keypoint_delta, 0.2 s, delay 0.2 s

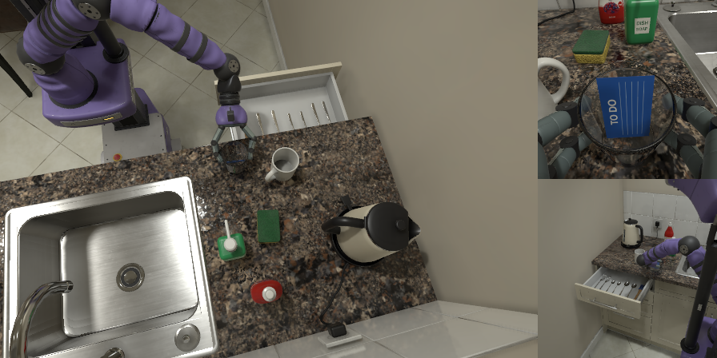R -40 857 338, 10 53 -84, -99 0 -12, 70, tips 19 -43 146, 18 43 146, -18 41 146, -18 -41 146. Camera 1060, 7 95 30, 100 -7 0

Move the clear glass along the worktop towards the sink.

R499494501508501502494501498t500495500i500504500m500505500r500495500
